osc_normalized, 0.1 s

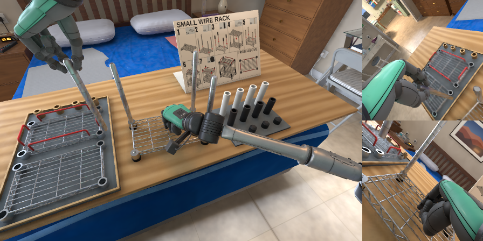R 524 99 233, 28 28 -92, 64 66 40, 0, tips 21 44 80, 17 50 125, 6 44 74, -10 40 66, -22 38 60. L 450 277 506, 0 1 -100, 7 -100 -1, 8, tips 15 -34 124, 24 -54 125, 6 -60 125, -10 -42 58, -22 -41 53. Base. Head 6 39. Camera 142 8 683, 68 8 -73, 10 -100 -1

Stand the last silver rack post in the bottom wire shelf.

[0.000, 0.000, 0.000, 0.000, 0.000, 0.000, 1.00, 0.000, 0.000, 0.000, 0.000, 0.000, 0.000, 0.000, 0.000, 0.000, 0.000, 0.000, 0.000, 0.000, 0.000, 0.000, -0.036, -0.104, -0.037, 0.002, 0.006, 0.049, 1.00, 0.000, 0.000, 0.000, 0.000, 0.000, 0.000, 0.000, 0.000, 0.000, 0.000, 0.000, 0.000, 0.000, 0.000, 0.000, 0.000, 0.000, 0.000, 0.000, 0.000]
